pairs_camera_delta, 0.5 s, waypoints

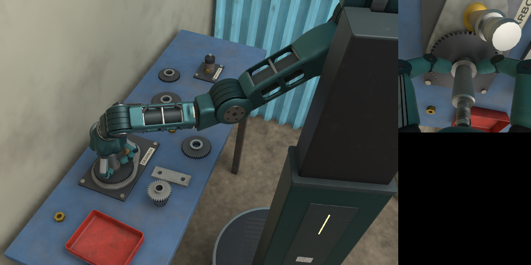R -247 96 1069, -3 68 74, 79 47 -40, 40, tips 0 -30 136, 24 14 136, -23 14 136. Base. Camera 897, 3 -68 -74

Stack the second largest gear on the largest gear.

position x=+10 y=-80 z=-63 rotation rx=+0.0 ry=+0.5 rz=+0.6 grip=+8 thumb thumb_x=+0 thumb_y=-3 thumb_z=+0 index index_x=+4 index_y=+2 index_z=+0 middle middle_x=-4 middle_y=+3 middle_z=+0 | base forward=+0 left=+0 turn_left=+0.0
